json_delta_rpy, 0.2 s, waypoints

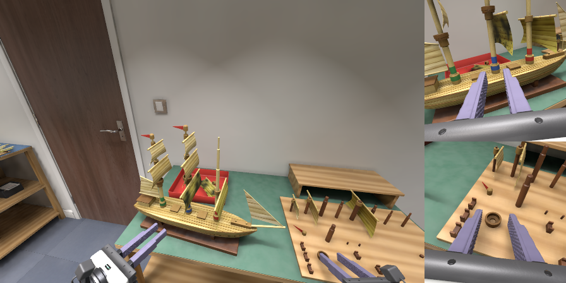R 428 -455 58, 86 -11 -50, -12 -99 0, 47. L 546 106 146, 75 -66 -9, -66 -75 0, 30. Base. Camera 161 -14 624, 91 -14 -40, -15 -99 0

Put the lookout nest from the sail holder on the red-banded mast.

{"right": {"position": {"x": 10.0, "y": -0.5, "z": -9.0}}}
